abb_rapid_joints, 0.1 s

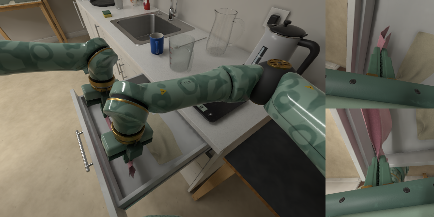R joints 92 2 -92 109 -122 94 46, 303 100 940, -11 18 -98, 54 -82 -21, 2. L joints 107 36 -107 102 -119 108 63, 462 203 943, -12 19 -98, 54 -81 -22, 2. Torso joints 303. Base. Head 0 50. Camera 157 0 1334, 64 0 -77, 0 -100 0
T_ROB_R: MoveAbsJ [92.0,1.6,-91.7,109.0,-122.1,93.7,45.7], vmax, fine, tool0;
T_ROB_R: g_MoveTo 2.4;
T_ROB_L: MoveAbsJ [106.8,36.5,-107.4,102.4,-119.1,108.3,62.8], vmax, fine, tool0;
T_ROB_L: g_MoveTo 1.9;
Set_torso [303.3];
Set_base [0.0,0.0,0.0];
Set_head [0.1,50.0];

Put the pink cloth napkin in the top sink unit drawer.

T_ROB_R: MoveAbsJ [88.3,0.3,-93.1,107.9,-124.3,90.5,47.2], vmax, fine, tool0;
T_ROB_R: g_MoveTo 0.0;
T_ROB_L: MoveAbsJ [105.1,37.1,-109.5,103.1,-120.9,107.6,63.6], vmax, fine, tool0;
T_ROB_L: g_MoveTo 0.0;
Set_base [-0.1,0.1,0.0];
Set_head [0.2,50.1];
